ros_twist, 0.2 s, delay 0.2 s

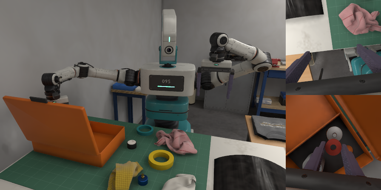R 490 -509 108, 7 6 -100, 59 -80 0, 44. L 323 242 280, -1 0 -100, -13 -99 0, 126. Base. Camera 1317 96 629, -92 -19 -34, -19 98 -1

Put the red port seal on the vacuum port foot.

right_twist: {linear: {x: 0.030, y: 0.017, z: -0.043}, angular: {x: 0.00, y: 0.00, z: 0.00}}
right_gripper: {position: 0.041}
left_twist: {linear: {x: 0.000, y: 0.000, z: 0.000}, angular: {x: 0.00, y: 0.00, z: 0.00}}
left_gripper: {position: 0.126}
cmd_vel: {linear: {x: 0.000, y: 0.000}, angular: {z: 0.00}}
